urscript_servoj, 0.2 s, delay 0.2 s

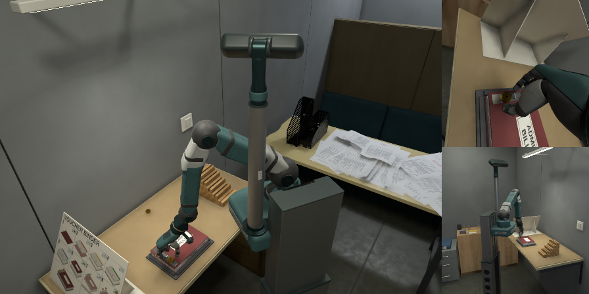R joints -78 48 123 -24 0, 146 463 80, -2 -7 -100, 21 97 -7, 25, tips 16 19 125, 15 75 125, 7 44 74. Torso joints 879. Base. Camera -770 536 1188, 79 -28 -54, -36 -93 -4
servoj([-1.3547, 0.8421, 2.1382, -0.4119, 0.0003])
rq_move(189)
set_thumb([0.016, 0.019, 0.125])
set_index([0.015, 0.075, 0.125])
set_middle([0.007, 0.044, 0.074])
set_torso([0.879])
set_base([0.000, 0.000, 0.0000])

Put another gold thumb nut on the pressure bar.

servoj([-1.3372, 0.8154, 2.1445, -0.3913, -0.0033])
set_index([0.015, 0.074, 0.125])
set_middle([0.007, 0.044, 0.073])
set_base([0.000, 0.000, -0.0001])
